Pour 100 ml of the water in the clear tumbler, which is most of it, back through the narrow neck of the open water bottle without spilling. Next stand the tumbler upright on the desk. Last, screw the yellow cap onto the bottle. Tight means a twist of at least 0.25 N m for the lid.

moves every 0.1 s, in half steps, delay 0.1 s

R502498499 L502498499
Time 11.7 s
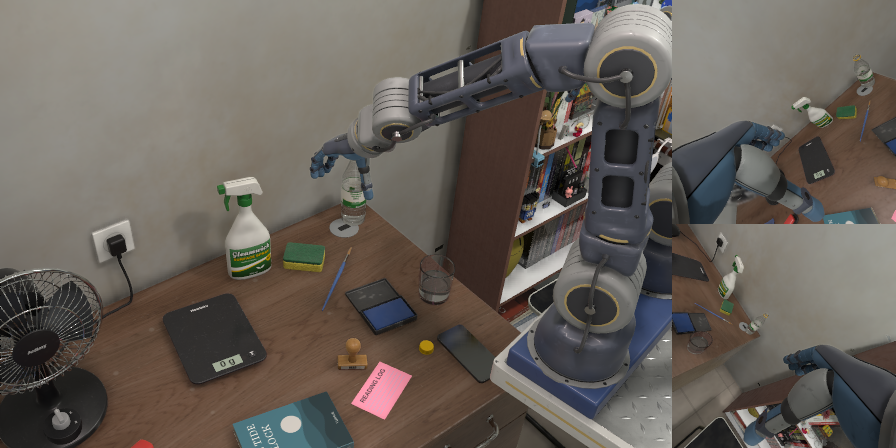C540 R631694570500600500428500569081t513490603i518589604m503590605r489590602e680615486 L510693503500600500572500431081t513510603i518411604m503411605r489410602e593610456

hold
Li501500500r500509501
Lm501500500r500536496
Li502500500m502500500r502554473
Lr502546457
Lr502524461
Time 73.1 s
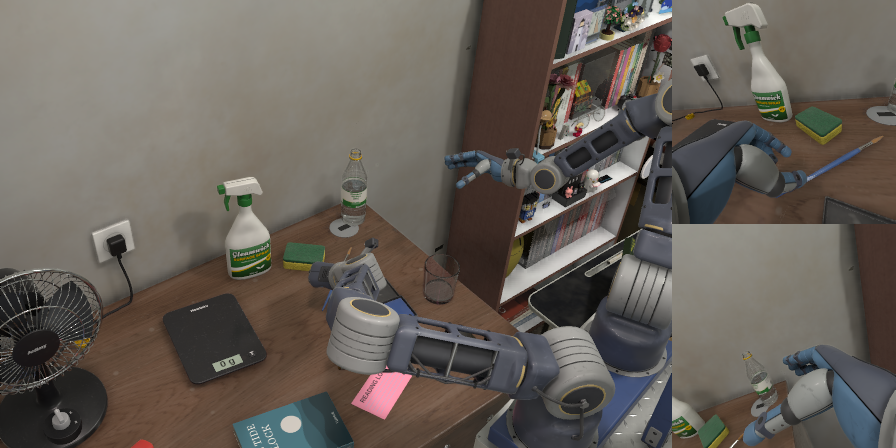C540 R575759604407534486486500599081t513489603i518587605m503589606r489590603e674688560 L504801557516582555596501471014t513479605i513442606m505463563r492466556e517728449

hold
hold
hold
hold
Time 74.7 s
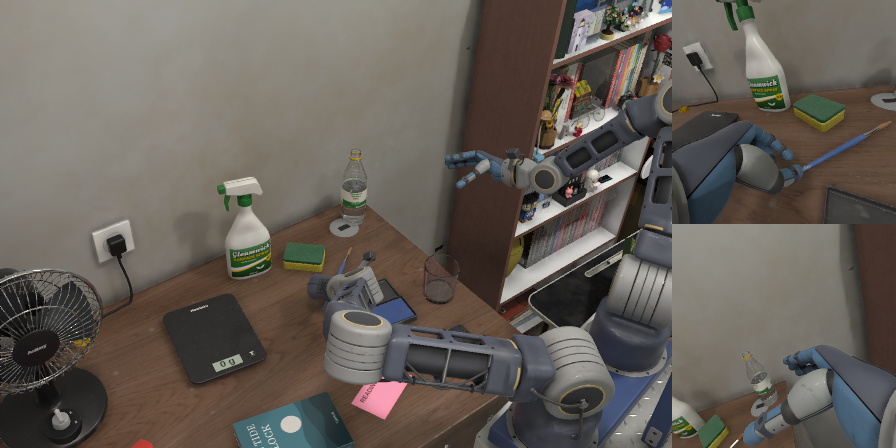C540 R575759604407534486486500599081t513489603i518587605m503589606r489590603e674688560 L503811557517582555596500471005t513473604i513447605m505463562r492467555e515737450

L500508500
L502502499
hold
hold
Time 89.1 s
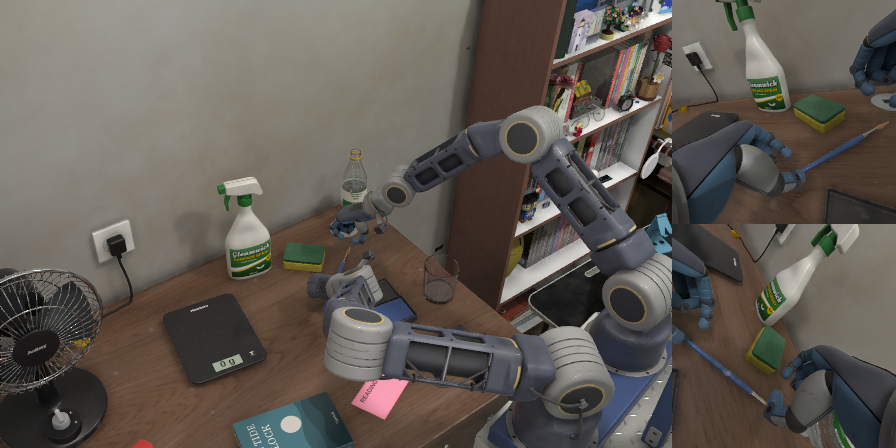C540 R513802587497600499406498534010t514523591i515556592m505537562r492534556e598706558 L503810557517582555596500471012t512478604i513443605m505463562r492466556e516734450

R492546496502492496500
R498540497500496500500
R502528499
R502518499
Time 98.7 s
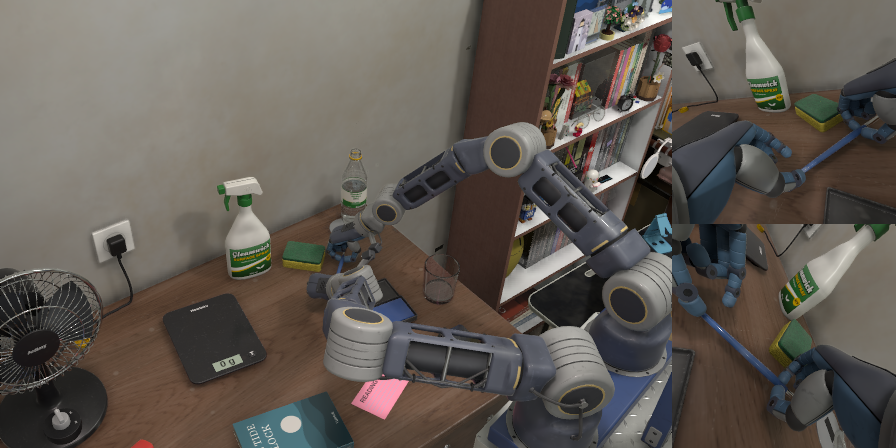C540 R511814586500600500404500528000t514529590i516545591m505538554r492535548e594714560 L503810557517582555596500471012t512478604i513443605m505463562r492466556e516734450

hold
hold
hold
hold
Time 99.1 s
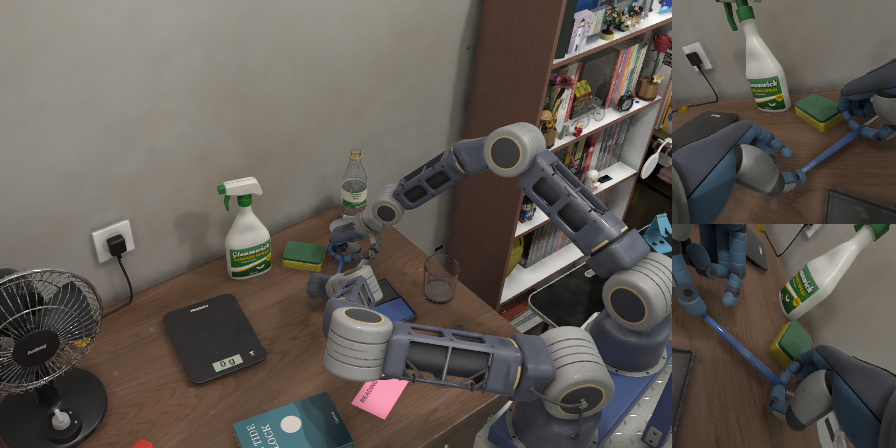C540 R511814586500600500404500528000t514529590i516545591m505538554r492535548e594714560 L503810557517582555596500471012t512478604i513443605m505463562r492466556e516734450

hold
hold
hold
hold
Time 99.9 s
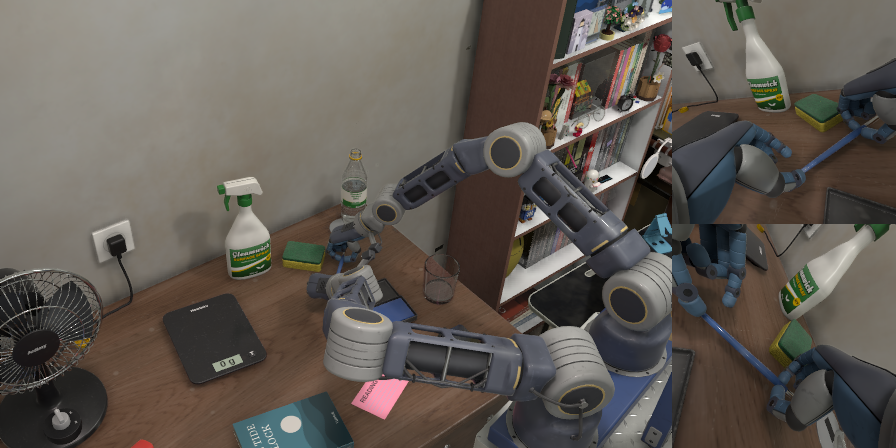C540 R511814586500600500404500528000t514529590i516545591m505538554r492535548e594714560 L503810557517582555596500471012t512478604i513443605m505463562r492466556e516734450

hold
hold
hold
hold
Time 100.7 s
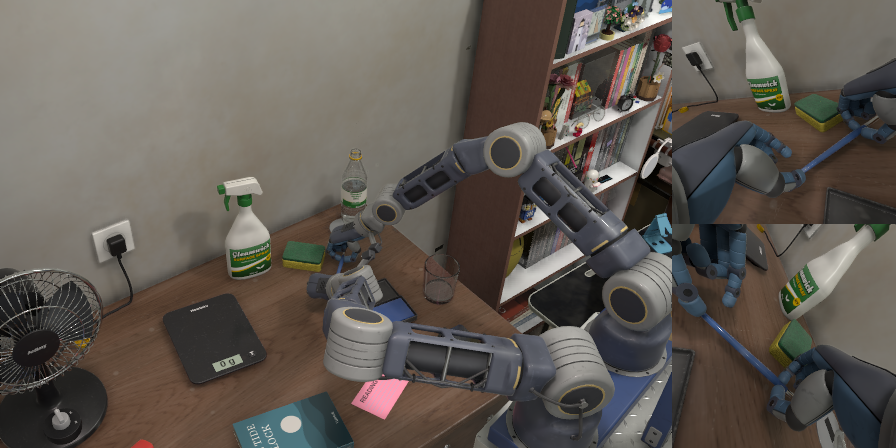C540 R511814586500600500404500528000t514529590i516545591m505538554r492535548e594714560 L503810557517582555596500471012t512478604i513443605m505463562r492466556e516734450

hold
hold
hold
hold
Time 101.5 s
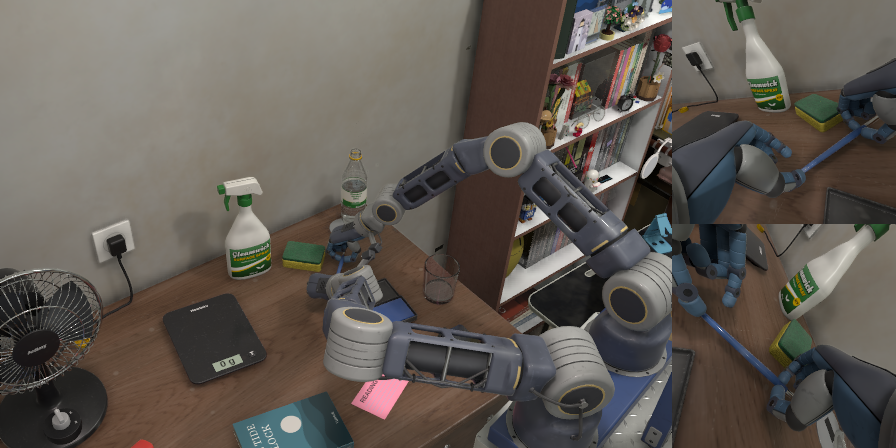C540 R511814586500600500404500528000t514529590i516545591m505538554r492535548e594714560 L503810557517582555596500471012t512478604i513443605m505463562r492466556e516734450

hold
hold
hold
hold
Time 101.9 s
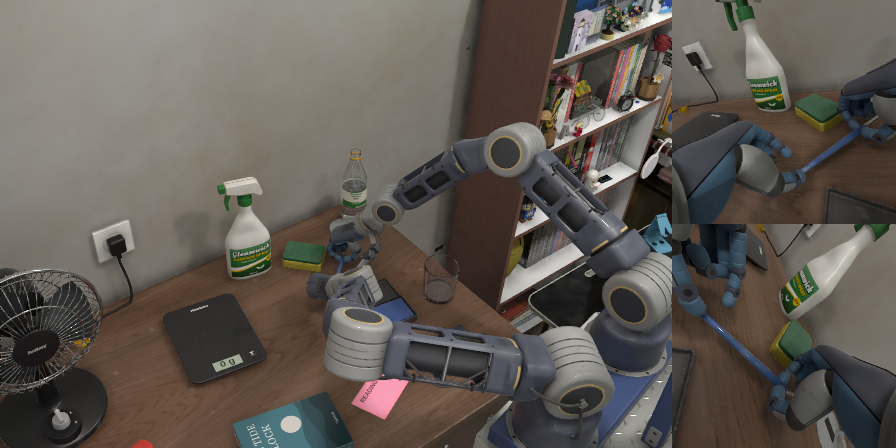C540 R511814586500600500404500528000t514529590i516545591m505538554r492535548e594714560 L503810557517582555596500471012t512478604i513443605m505463562r492466556e516734450

hold
hold
hold
hold
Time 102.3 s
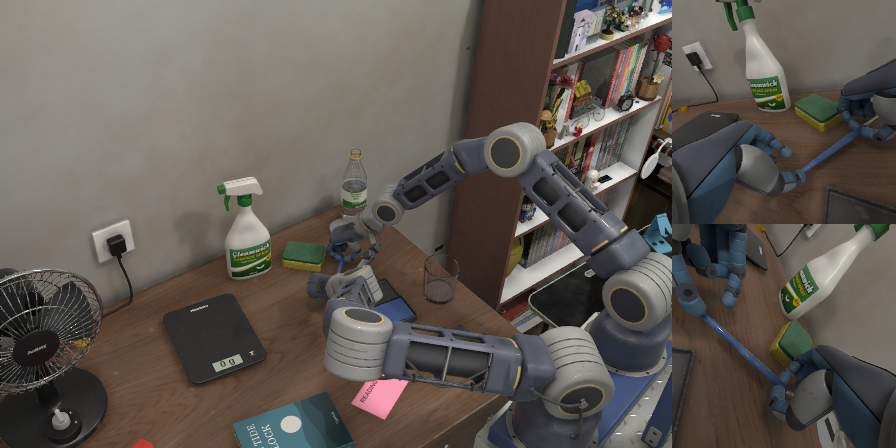C540 R511814586500600500404500528000t514529590i516545591m505538554r492535548e594714560 L503810557517582555596500471012t512478604i513443605m505463562r492466556e516734450

hold
hold
L506500498503496500500
L509500499504492499500
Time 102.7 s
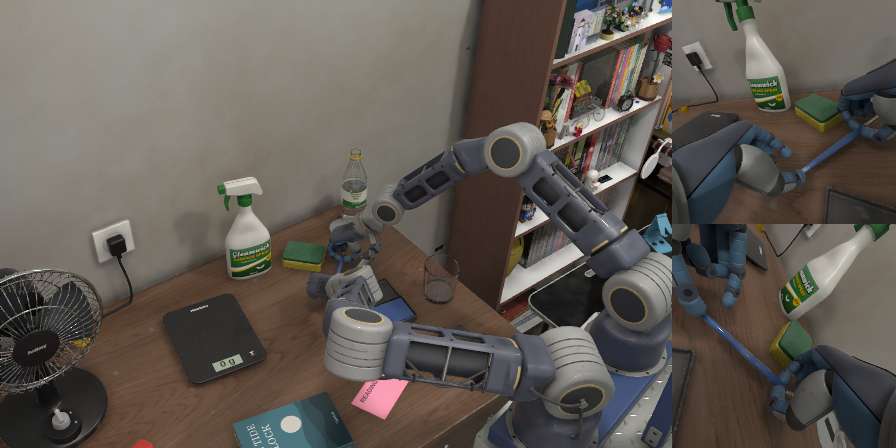C540 R511814586500600500404500528000t514529590i516545591m505538554r492535548e594714560 L503810557517582555596500471012t512478604i513443605m505463562r492466556e515735450

L510502498506490498500
L510506498508490497500
L509510499506492498500
L504510499
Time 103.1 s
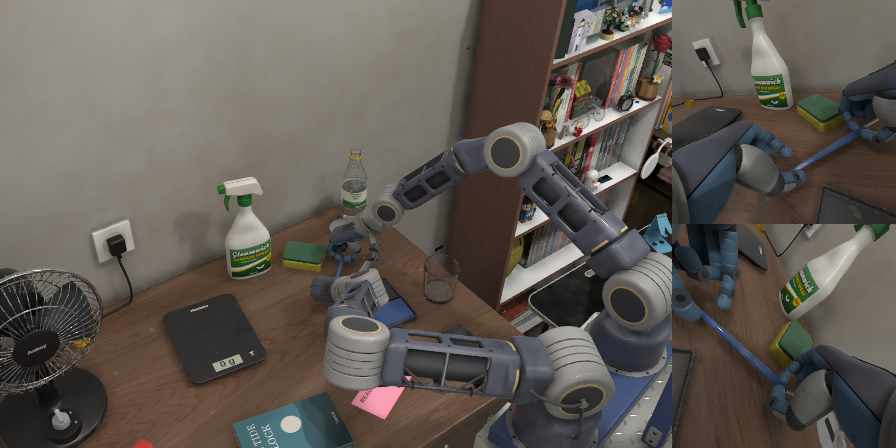C540 R511814586500600500404500528000t514529590i516545591m505538554r492535548e594714560 L504811557514579560598499478012t512478604i513443605m505463562r492466556e515741449

L503510500
L502508499
hold
hold
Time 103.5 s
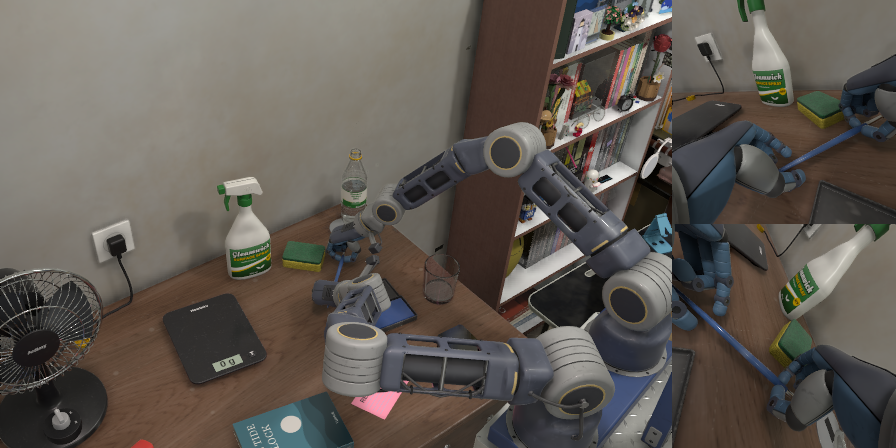C540 R511814586500600500404500528000t514529590i516545591m505538554r492535548e594714560 L505813557513579560598500479012t512478604i513443605m505463562r492466556e514742449

hold
hold
hold
hold
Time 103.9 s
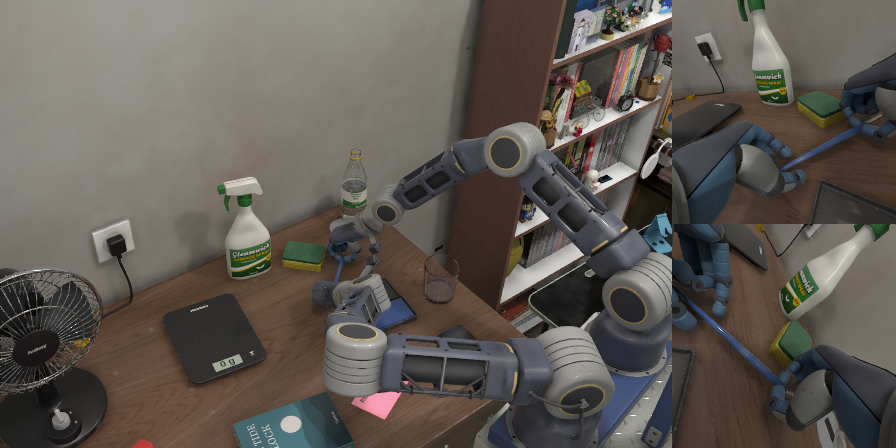C540 R511814586500600500404500528000t514529590i516545591m505538554r492535548e594714560 L505813557513579560598500479012t512478604i513443605m505463562r492466556e514742449

hold
hold
hold
hold
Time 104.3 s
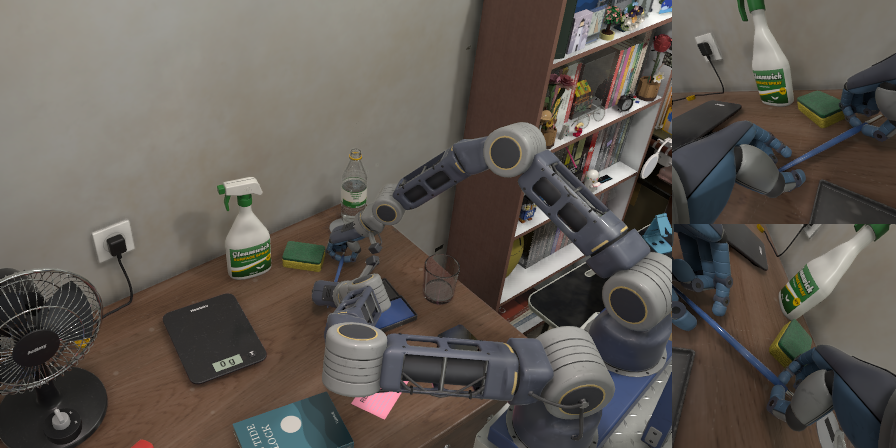C540 R511814586500600500404500528000t514529590i516545591m505538554r492535548e594714560 L505813557513579560598500479012t512478604i513443605m505463562r492466556e514742449

Lt500497500i500504500
hold
Lt500497500i500505500
Lt500497500i500505500
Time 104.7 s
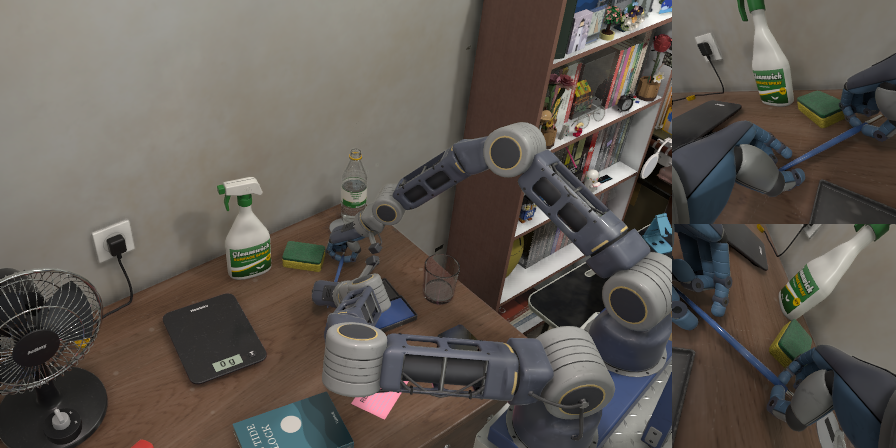C540 R511814586500600500404500528000t514529590i516545591m505538554r492535548e594714560 L505813557513579560598500479008t513475604i513446606m505463562r492466556e514742449

Lt500497500i500505500
Li500505500
Lt500497500i501505500
Lt500497501i501505500
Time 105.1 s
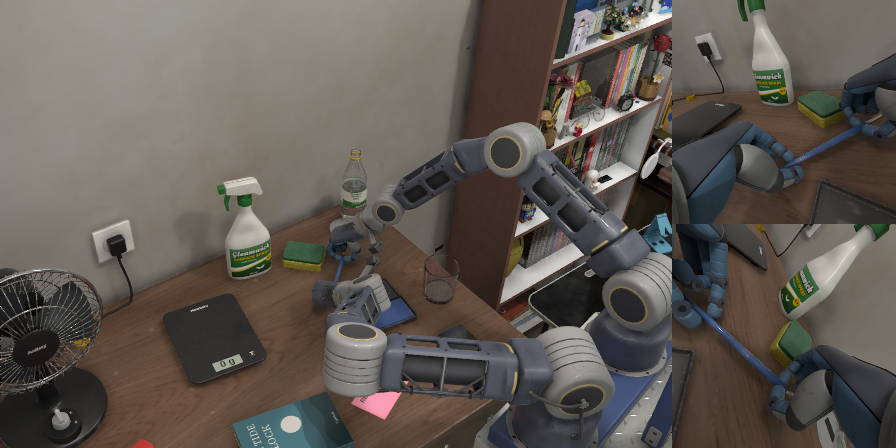C540 R511814586500600500404500528000t514529590i516545591m505538554r492535548e594714560 L505813557513579560598500479003t513473604i513451606m505463562r492466556e514742449

Lt500497500i501506499
hold
Lt501490497i502512496m500500498r500500498
Lt502483493i503517492m500500497
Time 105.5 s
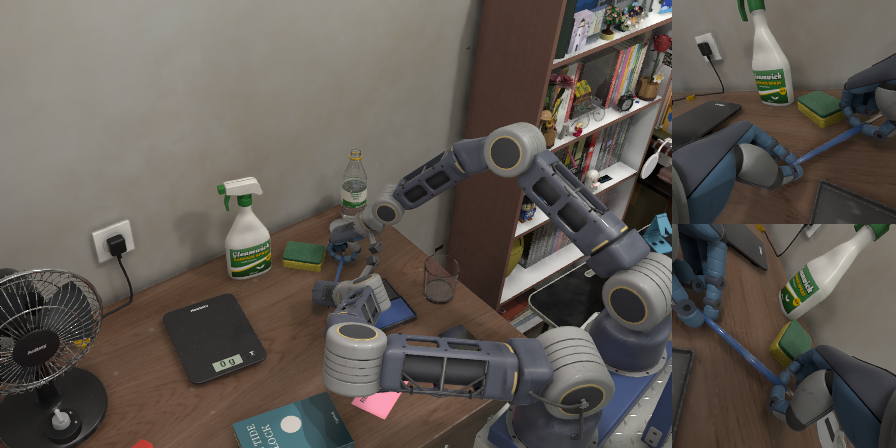C540 R511814586500600500404500528000t514529590i516545591m505538554r492535548e594714560 L505813557513579560598500479000t513471605i514456606m505463562r492466556e514742449

Lt502482493i503518492r500500497
Lt502482493i503518492m500500497
Lm500500497r500500498
Lr500500498
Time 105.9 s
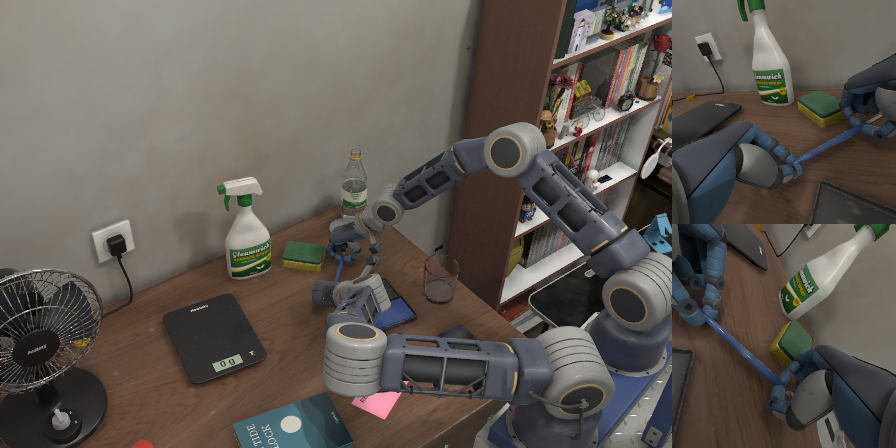C540 R511814586500600500404500528000t514529590i516545591m505538554r492535548e594714560 L505813557513579560598500479000t513469604i514457605m505463559r492466553e514742449

Lm500500497r500500498
hold
Lm500500498r500500498
Lm500500498r500500498
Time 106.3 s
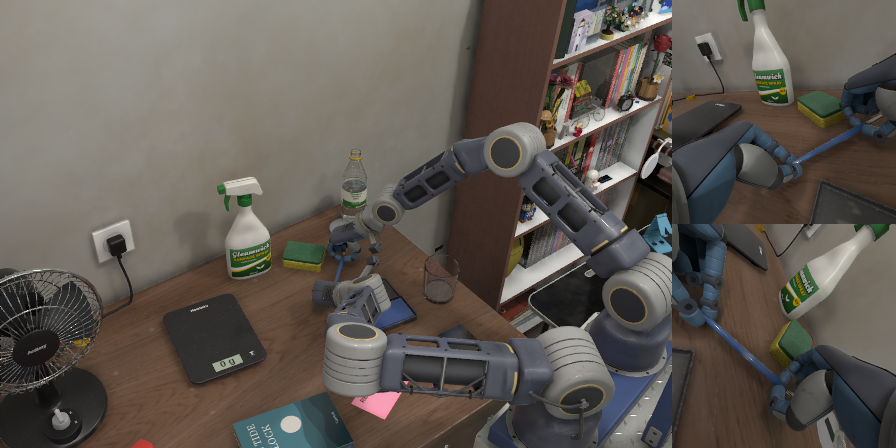C540 R511814586500600500404500528000t514529590i516545591m505538554r492535548e594714560 L505813557513579560598500479000t513469604i514457605m505463556r492466551e514742449

hold
hold
Lm500499499r500499499
hold
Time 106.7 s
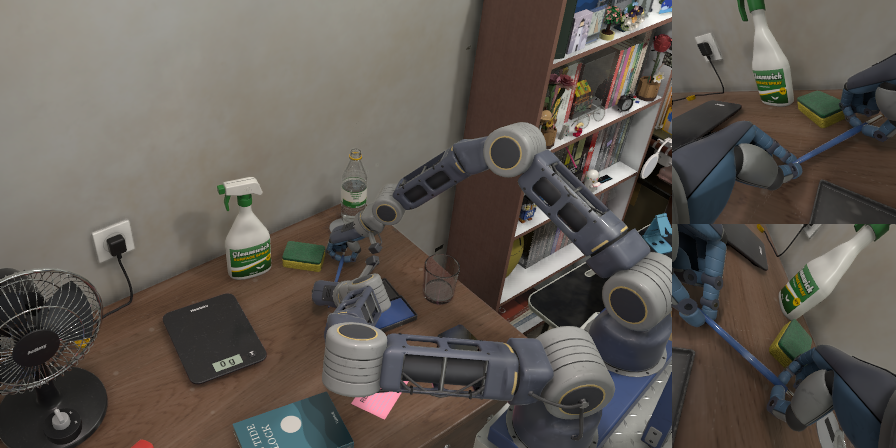C540 R511814586500600500404500528000t514529590i516545591m505538554r492535548e594714560 L505813557513579560598500479000t513469604i514457605m505463554r492466549e514742449

hold
hold
Lr500499499
hold
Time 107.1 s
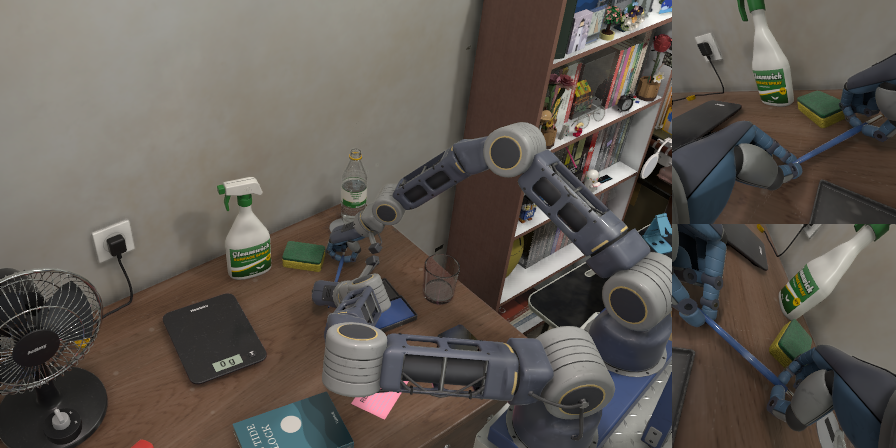C540 R511814586500600500404500528000t514529590i516545591m505538554r492535548e594714560 L505813557513579560598500479000t513469604i514457605m505462553r492465548e514742449

hold
hold
hold
hold
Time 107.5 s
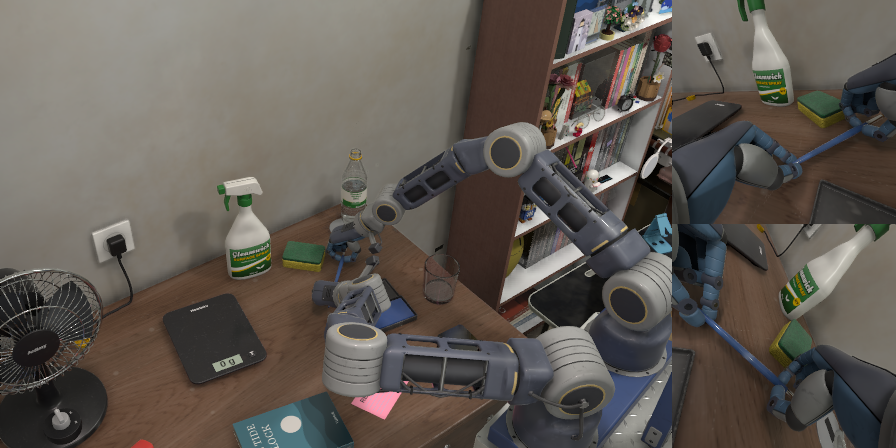C540 R511814586500600500404500528000t514529590i516545591m505538554r492535548e594714560 L505813557513579560598500479000t513469604i514457605m505462553r492464547e514742449

hold
hold
hold
hold
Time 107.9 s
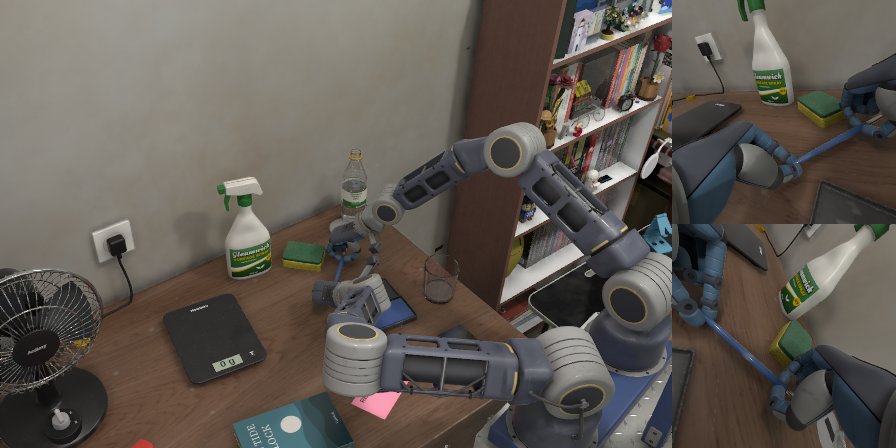C540 R511814586500600500404500528000t514529590i516545591m505538554r492535548e594714560 L505813557513579560598500479000t513469604i514457605m505462553r492464547e514742449

hold
hold
hold
hold
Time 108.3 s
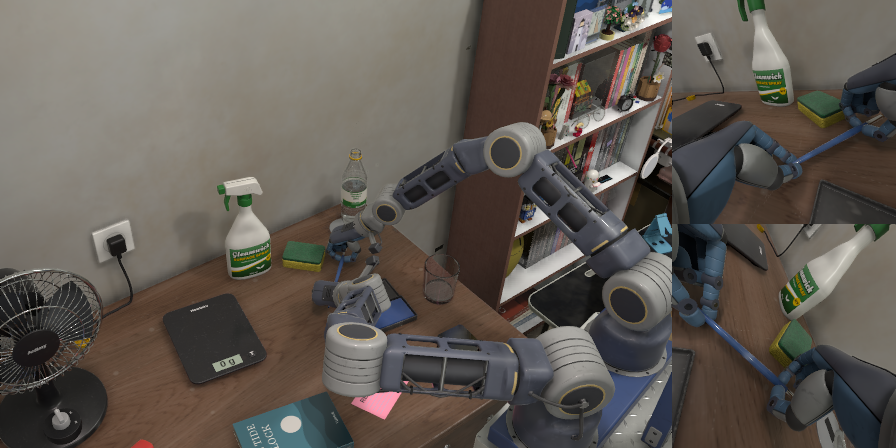C540 R511814586500600500404500528000t514529590i516545591m505538554r492535548e594714560 L505813557513579560598500479000t513469604i514457605m505462553r492464547e514742449

hold
hold
hold
hold
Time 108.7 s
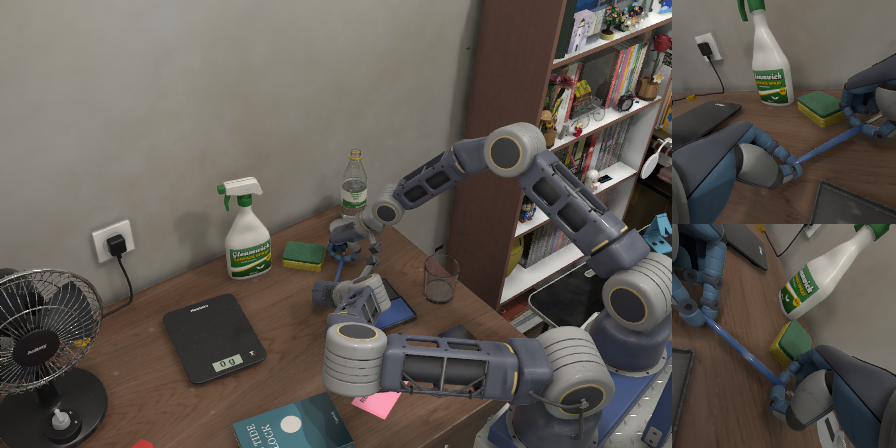C540 R511814586500600500404500528000t514529590i516545591m505538554r492535548e594714560 L505813557513579560598500479000t513469604i514457605m505462553r492464547e514742449

hold
hold
hold
hold
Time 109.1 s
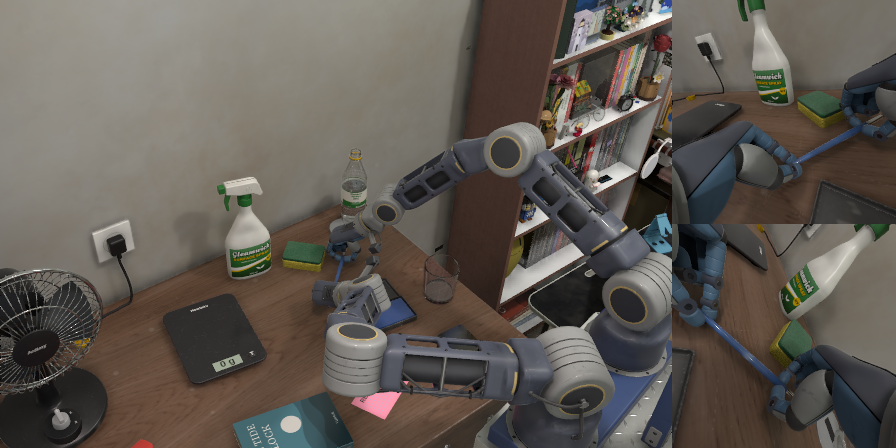C540 R511814586500600500404500528000t514529590i516545591m505538554r492535548e594714560 L505813557513579560598500479000t513469604i514457605m505462553r492464547e514742449

hold
hold
hold
hold
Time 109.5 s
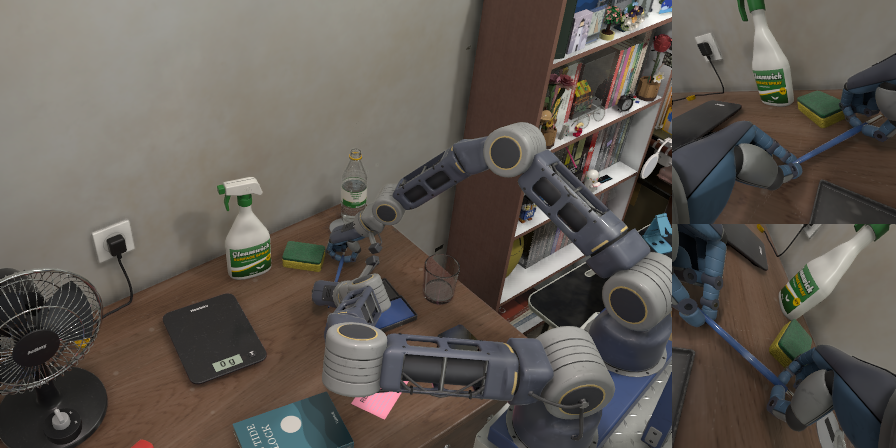C540 R511814586500600500404500528000t514529590i516545591m505538554r492535548e594714560 L505813557513579560598500479000t513469604i514457605m505462553r492464547e514742449

hold
hold
hold
hold
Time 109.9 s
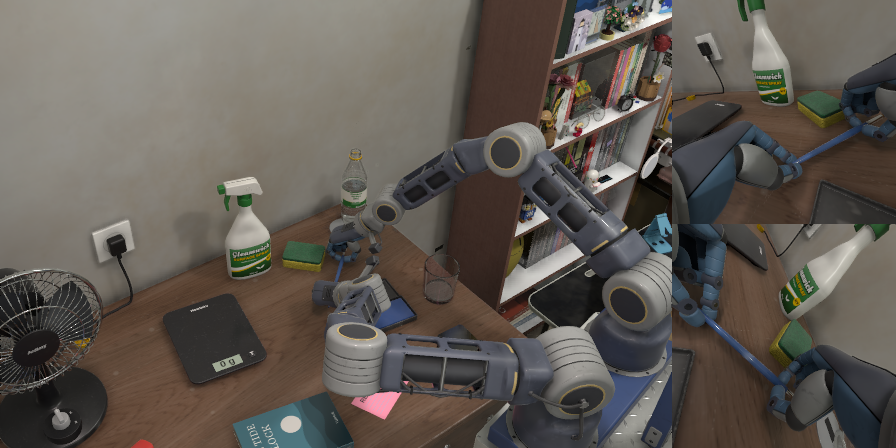C540 R511814586500600500404500528000t514529590i516545591m505538554r492535548e594714560 L505813557513579560598500479000t513469604i514457605m505462553r492464547e514742449

hold
hold
hold
hold
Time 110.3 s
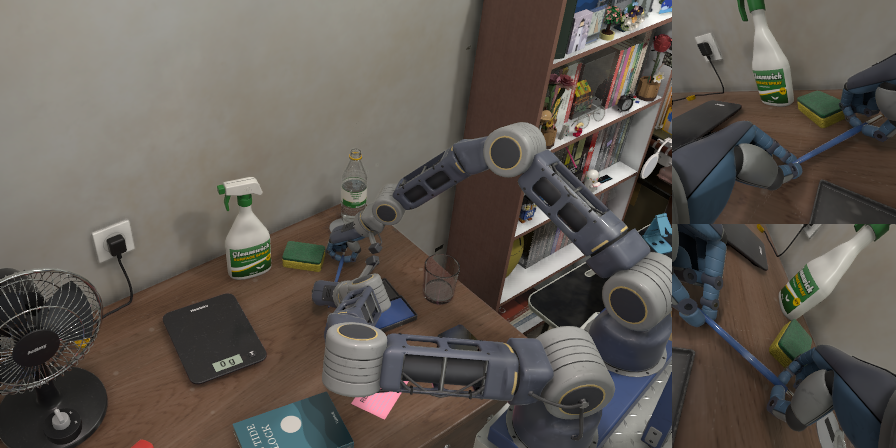C540 R511814586500600500404500528000t514529590i516545591m505538554r492535548e594714560 L505813557513579560598500479000t513469604i514457605m505462553r492464547e514742449

Rr500501500
Rt500501500i500499500
Rt500499500i500501500r500499500
Rt500497500i500503500r500499500
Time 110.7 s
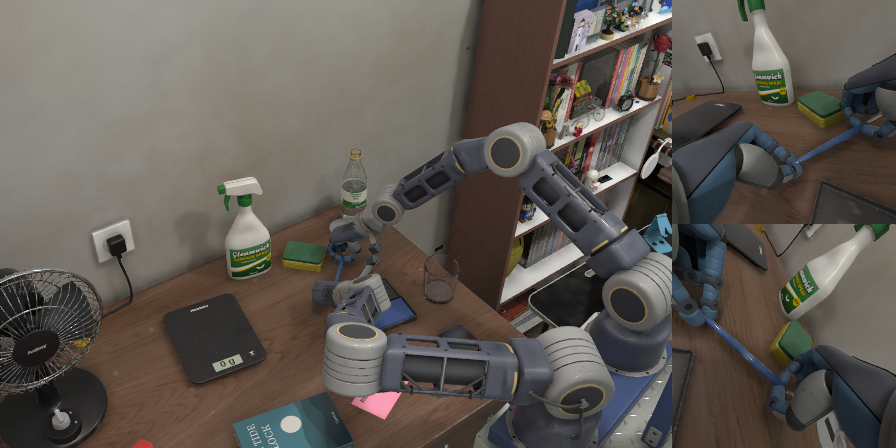C540 R511814586500600500404500528000t514529591i516546592m505538554r492536548e594714560 L505813557513579560598500479000t513469604i514457605m505462553r492464547e514742449

Rt500495500i500505499
Rt499489499i498514499m500499503r500500503
Rt499490500i498512500m500500505r500499505
Rt500495500m500500505
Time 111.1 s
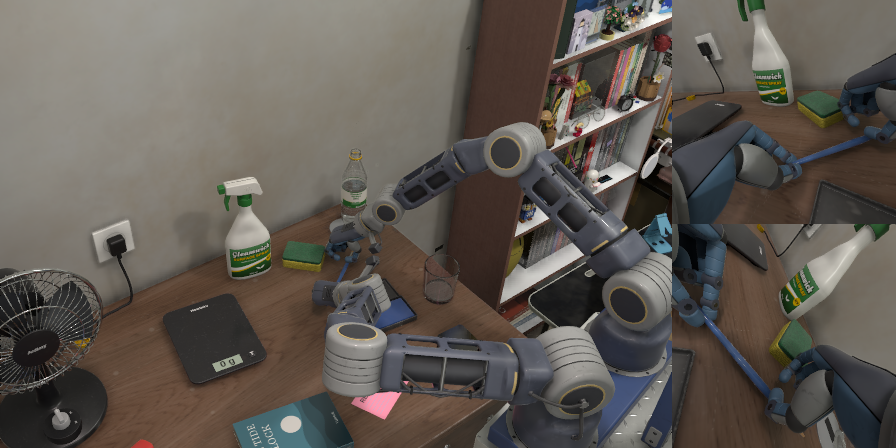C540 R511814586500600500404500528008t514524591i516551591m505538555r492535549e594714560 L505813557513579560598500479000t512469604i514457605m505462553r492464547e514742449

Rm500500505r500500504
Rm500499504r500500503
hold
hold
